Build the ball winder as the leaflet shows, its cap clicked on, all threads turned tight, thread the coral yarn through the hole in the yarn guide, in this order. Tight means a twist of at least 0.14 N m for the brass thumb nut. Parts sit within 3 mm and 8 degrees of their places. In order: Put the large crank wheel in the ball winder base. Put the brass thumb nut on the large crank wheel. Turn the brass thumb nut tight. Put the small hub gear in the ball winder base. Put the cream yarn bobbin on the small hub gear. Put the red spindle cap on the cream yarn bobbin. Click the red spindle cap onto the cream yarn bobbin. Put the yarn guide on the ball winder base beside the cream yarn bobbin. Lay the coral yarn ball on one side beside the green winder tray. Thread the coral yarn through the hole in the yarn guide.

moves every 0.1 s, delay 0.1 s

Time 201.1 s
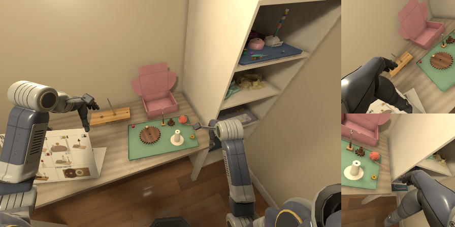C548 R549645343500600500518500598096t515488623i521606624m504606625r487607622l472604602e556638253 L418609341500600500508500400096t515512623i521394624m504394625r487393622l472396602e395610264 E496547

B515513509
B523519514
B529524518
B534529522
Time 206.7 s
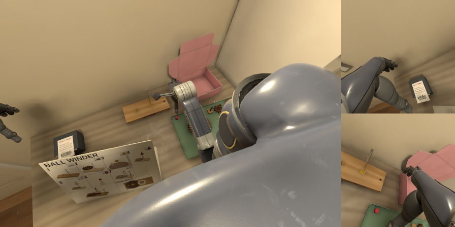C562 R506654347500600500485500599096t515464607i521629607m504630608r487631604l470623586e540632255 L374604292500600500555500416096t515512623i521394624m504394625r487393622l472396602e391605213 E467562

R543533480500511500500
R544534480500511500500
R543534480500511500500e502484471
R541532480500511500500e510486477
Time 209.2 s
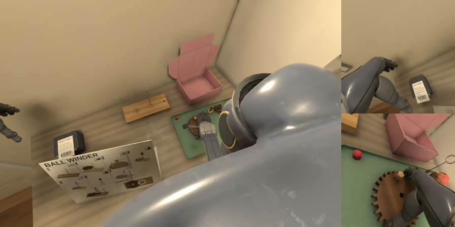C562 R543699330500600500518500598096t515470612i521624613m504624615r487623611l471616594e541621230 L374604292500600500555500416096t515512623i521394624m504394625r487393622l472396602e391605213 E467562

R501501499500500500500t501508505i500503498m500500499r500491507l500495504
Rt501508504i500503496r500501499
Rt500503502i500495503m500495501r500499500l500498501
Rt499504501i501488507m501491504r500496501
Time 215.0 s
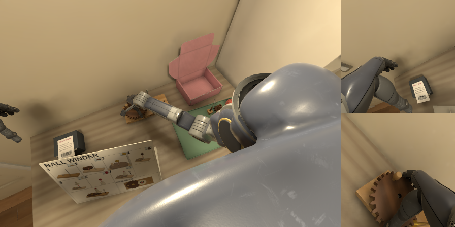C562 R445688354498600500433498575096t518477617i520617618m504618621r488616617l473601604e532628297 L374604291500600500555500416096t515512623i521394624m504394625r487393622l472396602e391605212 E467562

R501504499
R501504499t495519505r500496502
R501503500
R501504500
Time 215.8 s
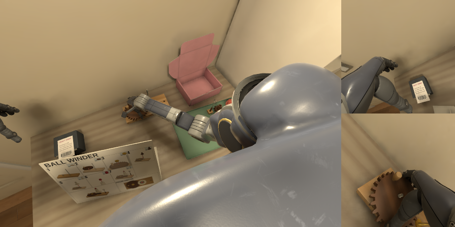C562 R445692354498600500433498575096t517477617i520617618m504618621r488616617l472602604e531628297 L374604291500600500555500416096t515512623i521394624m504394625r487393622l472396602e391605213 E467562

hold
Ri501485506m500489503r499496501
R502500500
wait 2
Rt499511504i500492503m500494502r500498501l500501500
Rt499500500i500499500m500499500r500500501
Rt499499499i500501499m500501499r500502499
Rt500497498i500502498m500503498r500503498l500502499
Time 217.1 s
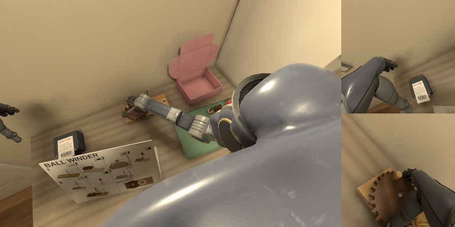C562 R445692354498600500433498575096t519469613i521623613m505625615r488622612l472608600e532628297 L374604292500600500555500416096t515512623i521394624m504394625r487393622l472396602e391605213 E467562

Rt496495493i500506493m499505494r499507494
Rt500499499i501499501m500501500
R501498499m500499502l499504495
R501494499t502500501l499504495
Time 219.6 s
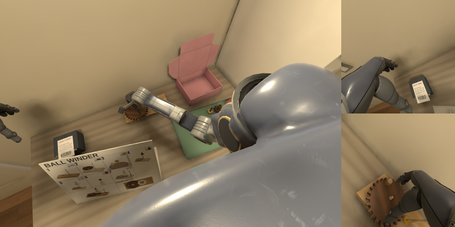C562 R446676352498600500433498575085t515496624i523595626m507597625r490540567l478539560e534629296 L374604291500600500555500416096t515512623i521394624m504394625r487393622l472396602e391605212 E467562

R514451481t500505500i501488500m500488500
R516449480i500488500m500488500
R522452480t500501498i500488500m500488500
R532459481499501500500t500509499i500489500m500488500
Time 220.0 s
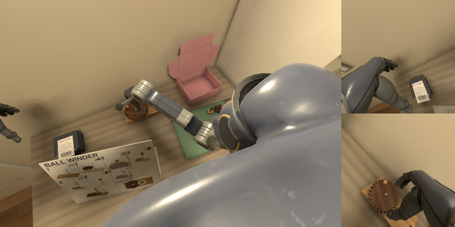C562 R452654344497600501434498575062t515504624i524581625m506583625r490540566l478539559e537630291 L374604292500600500555500416096t515512623i521394624m504394625r487393622l472396602e391605213 E467562

R542471484t500512500i500495500m500495500
R552485488499502499500t500512500i500497500m500495500
R557494490499502499500t500502500m500499500
R558498492500502499500t500503500i500496500m500496500r500500499
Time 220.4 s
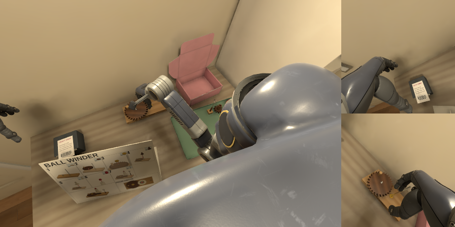C562 R472644338497600500436498576042t515516624i524573625m506574625r490540566l478539559e540633277 L374604292500600500555500416096t515512623i521394624m504394625r487393622l472396602e391605213 E467562

R558500493500502499500t500502500i500499500m500499500r501500500
R558501493500503499500t500505500r501500500
R558501492500503499500t500501500m500499500r500500501
R558500492499502499500t500508499i499496499m500496499r499500499l501500499
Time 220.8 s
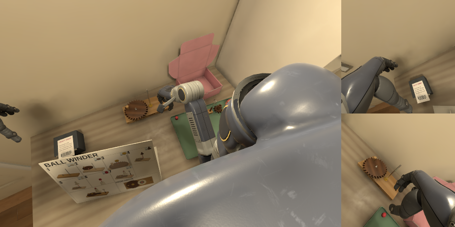C562 R497644335497600500439498579038t515519624i524571625m506572625r491540566l478539559e538631254 L374604292500600500555500416096t515512623i521394624m504394625r487393622l472396602e391605213 E467562

R558500493499502499500t500503500i500501500m500501500r499500500l501500500e480495486
R558500493500502499500t500502500i500501500m500501500
R558500493500503499500
R557500493
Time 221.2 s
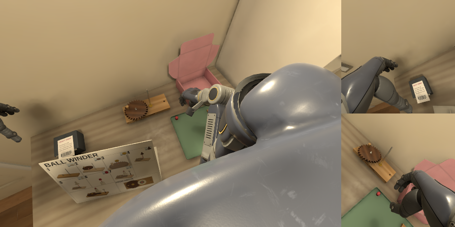C562 R523644332498600500442499581034t515522624i524571625m506571625r490540566l479539559e529629246 L374604292500600500555500416096t515512623i521394624m504394625r487393622l472396602e391605213 E467562

R557501493499502500500
R558501493499503500500
R557504495500503499500
R556510497500502499500
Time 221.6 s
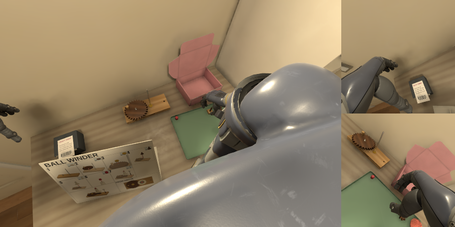C562 R548644329498600500445499584034t515522624i524572625m506571625r490540566l479540559e527631255 L374604292500600500555500416096t515512623i521394624m504394625r487393622l472396602e391605213 E467562

R554518499499502499500
R552524502500503499500
R549528503500503499500
R548530504
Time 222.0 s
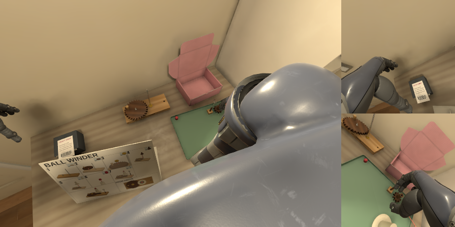C562 R571653329499600500448499586034t515522624i524572625m506571625r490540566l479540559e533633267 L374604292500600500555500416096t515512623i521394624m504394625r487393622l472396602e391605213 E467562

R548532504500502499500
R547532504500503499500
R547531504500503499500
R547531504500503499500
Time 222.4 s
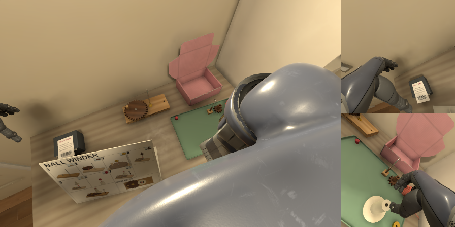C562 R592667331499600500451500587034t515522624i524572625m506571625r490540566l479540559e542633278 L374604292500600500555500416096t515512623i521394624m504394625r487393622l472396602e391605213 E467562

R546530504e532492517
R543529504500502499500
R536524503500502499500
R525516502
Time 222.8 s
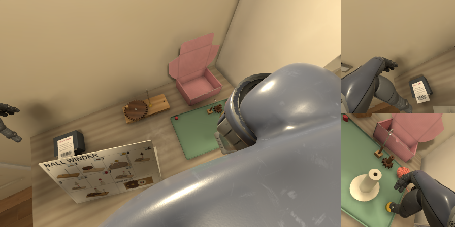C562 R612681333499600500454500589034t515522624i524572625m506571625r490540566l479540559e556629286 L374604292500600500555500416096t515512623i521394624m504394625r487393622l472396602e390605213 E467562

R514509500500501499500
hold
hold
hold
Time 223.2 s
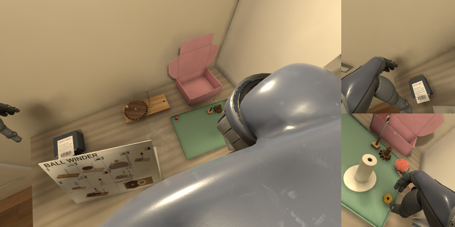C562 R617684334500600500455500589034t515522624i524572625m506571625r490540566l479540559e562626289 L374604292500600500555500416096t515512623i521394624m504394625r487393622l472396602e390605213 E467562

hold
hold
hold
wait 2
R499508498
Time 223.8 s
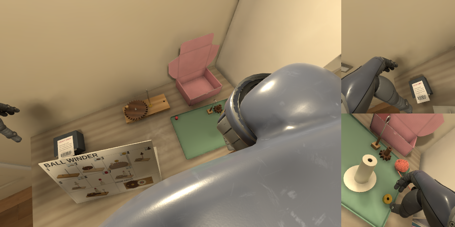C562 R617684334500600500455500589034t515522624i524572625m506571625r490540566l479540559e562627289 L374604292500600500555500416096t515512623i521394624m504394625r487393622l472396602e390605213 E467562

R499517498
R500521498
R500520499
R500516499
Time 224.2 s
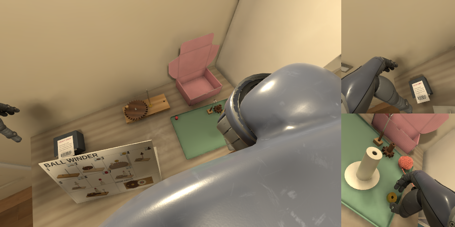C562 R617691333500600500455500589034t515522624i524572625m506571625r490540566l479540559e562626289 L374604292500600500555500416096t515512623i521394624m504394625r487393622l472396602e391605213 E467562

R500511499
R500505499
R500501499
hold
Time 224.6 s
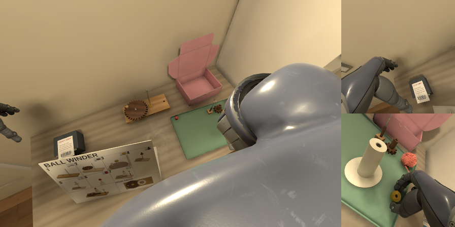C562 R617696333500600500455500589034t515522624i524572625m506571625r490540566l479540559e563626289 L374604292500600500555500416096t515512623i521394624m504394625r487393622l472396602e391605213 E467562

hold
Rt500504500i500495500m500496500
hold
Rt500504500i500495500m500496500
Rt500504500i500495500m500496500
Ri500495500m500496500
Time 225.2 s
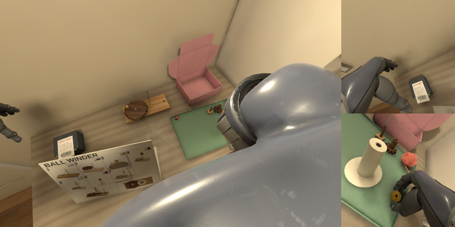C562 R617696333500600500455500589027t515526624i524567625m506568625r490540566l479540559e563626289 L374604292500600500555500416096t515512623i521394624m504394625r487393622l472396602e391605213 E467562

Rt500499500i500500499m500496500
Rt500504499i500498499m500499499
Rt501512497i499496498m500497498r500500498l500500498
Rt501514497i499494499r500500497
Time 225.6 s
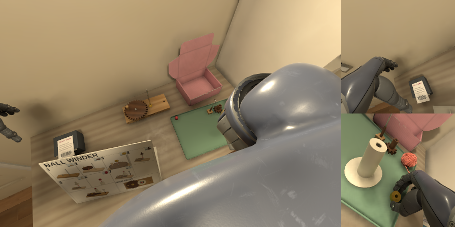C562 R617696333500600500455500589025t515526624i524565625m506565625r490540566l479540559e563626289 L374604292500600500555500416096t515512623i521394624m504394625r487393622l472396602e391605213 E467562

Rt501512497m500496499l501500497
Rm500495499r500500497
Rr500500497l501501498
Ri499493498l500500498
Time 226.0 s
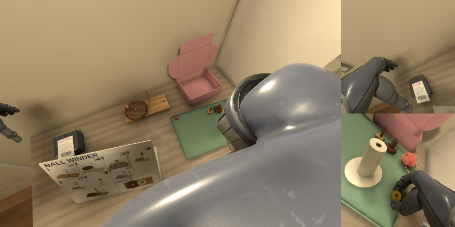C562 R617696333500600500455500589023t515528624i524565625m507566625r490540562l479540556e563626289 L374604292500600500555500416096t515512623i521394624m504394625r487393622l472396602e391605213 E467562

Rm499495498r500500497l500500498
hold
R501493499r500501497l500501498
R501482499500501500500
R501469495
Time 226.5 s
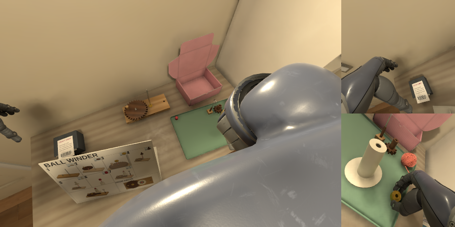C562 R617695333500600500455500589022t515528624i524565625m506565625r490540559l479540554e563626289 L374604292500600500555500416096t515512623i521394624m504394625r487393622l472396602e390605213 E467562

R501457487t501513497m500494498r500501498l500501498
R501450482t502515496i499492498
R501448479t502516496m500493498r500501499
R496448479t502517495i498491497m500492497r500502499
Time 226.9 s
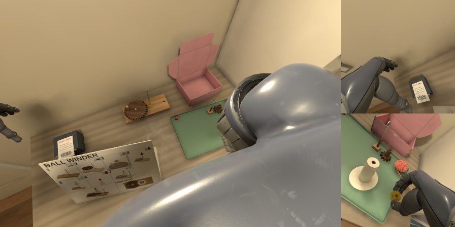C562 R617677329500600500456500590022t515528624i524565625m506565625r490541557l478542551e560627287 L374604292500600500555500416096t515512623i521394624m504394625r487393622l472396602e391605213 E467562

R486451482500501501500
R471462488
R455479496500501501500
R445492502
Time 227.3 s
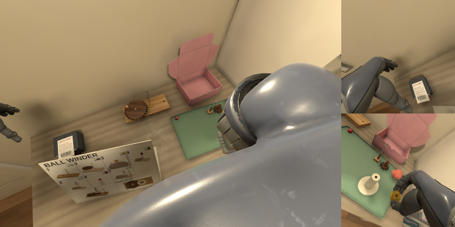C562 R611656322500600500457500590022t515528624i523565625m506565625r490543556l478542551e556629285 L374604292500600500555500416096t515512623i521394624m504394625r487393622l472396602e390605213 E467562

R443498505500501500500
R443500506500502500500
R444500506
R444500507500501501500
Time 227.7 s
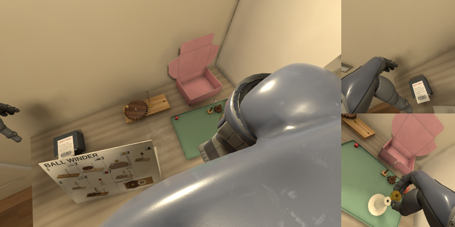C562 R586655324501600500459501591022t515528624i523565625m506565625r490543556l478542551e537633273 L374604292500600500555500416096t515512623i521394624m504394625r487393622l472396602e391605213 E467562

R444500507
R444500506501501501500
R444500506501501501500
R444500506500501501500e485487464
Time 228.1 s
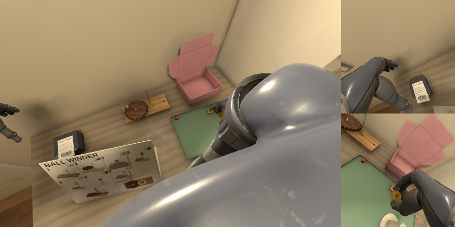C562 R560655327500600500460500592022t515528624i523565625m506565625r490543556l478542551e524630254 L374604292500600500555500416096t515512623i521394624m504394625r487393622l472396602e391605213 E467562

R444500507500502500500e490487468
R445500507e496488471
R444499507501501501500
R444499507501501501500t501516495i499491498
